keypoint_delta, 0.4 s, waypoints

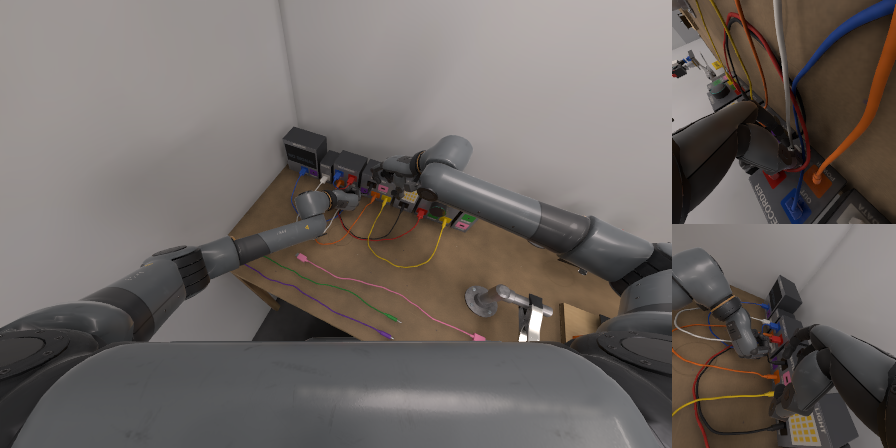R 150 507 443, -6 100 3, -56 -5 82, 24, tips 17 18 108, 27 75 109, 6 43 75, -13 40 67. L 52 625 535, 22 30 93, -90 -31 31, 2, tips 31 -26 126, 24 -54 120, 6 -35 76, -12 -33 68. Base. Head 0 58. Camera 1487, 0 85 53, 100 0 0

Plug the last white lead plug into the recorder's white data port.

R501501502502501496497500503t500500500i500501500m500500500r500500500 L505500514505500499497497502t498475493i499519490m500500500r500500500 B500500500
